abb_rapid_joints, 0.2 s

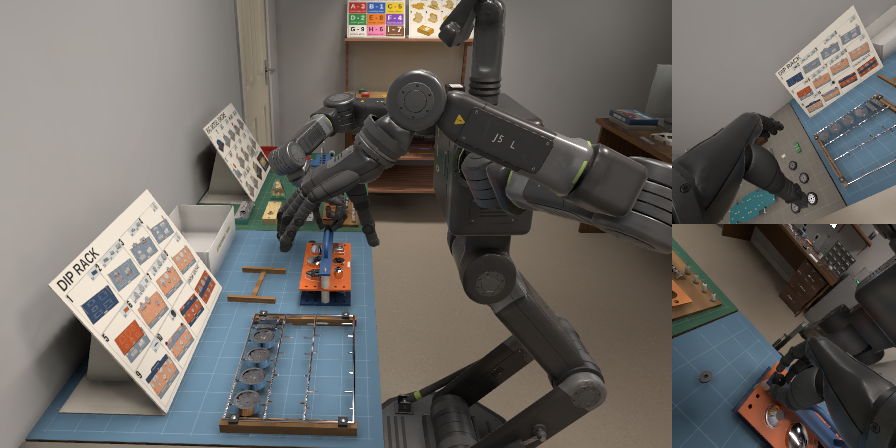R joints 88 30 -99 98 115 -102 -126, 340 -139 110, 0 0 -100, -96 -26 0, 18, tips 19 30 125, 23 65 126, 1 60 126, -10 42 62, -22 40 55. L joints 64 113 -35 116 106 -74 12, 305 473 370, 0 0 -100, -100 0 0, 96, tips 15 12 123, 21 -106 124, 4 -106 125, -13 -107 122, -28 -104 102. Torso joints 301. Base. Camera 273 1121 687, 3 -91 -42, -100 -4 0
T_ROB_R: MoveAbsJ [88.1,29.9,-98.7,98.2,115.2,-102.2,-125.7], vmax, fine, tool0;
T_ROB_R: g_MoveTo 17.7;
T_ROB_R: Set_thumb [19.4,29.5,124.8];
T_ROB_R: Set_index [22.6,64.9,125.6];
T_ROB_R: Set_middle [1.1,59.6,125.6];
T_ROB_R: Set_ring [-9.7,42.0,61.9];
T_ROB_R: Set_little [-21.8,40.5,55.4];
T_ROB_L: MoveAbsJ [64.2,113.2,-34.7,116.0,106.0,-74.4,12.1], vmax, fine, tool0;
T_ROB_L: g_MoveTo 96.0;
T_ROB_L: Set_thumb [15.0,12.0,123.1];
T_ROB_L: Set_index [21.1,-105.6,124.2];
T_ROB_L: Set_middle [4.0,-106.2,125.3];
T_ROB_L: Set_ring [-12.6,-106.9,121.5];
T_ROB_L: Set_little [-28.2,-104.4,102.2];
Set_torso [301.5];
Set_base [0.0,0.0,0.0];

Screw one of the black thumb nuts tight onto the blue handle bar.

T_ROB_R: g_MoveTo 16.8;
T_ROB_R: Set_thumb [8.1,30.6,124.7];
T_ROB_R: Set_index [31.2,57.1,125.5];
T_ROB_R: Set_middle [10.3,65.7,125.7];
T_ROB_R: Set_ring [-9.7,42.0,61.6];
T_ROB_R: Set_little [-21.4,40.5,54.6];
Set_base [0.0,-0.1,0.0];
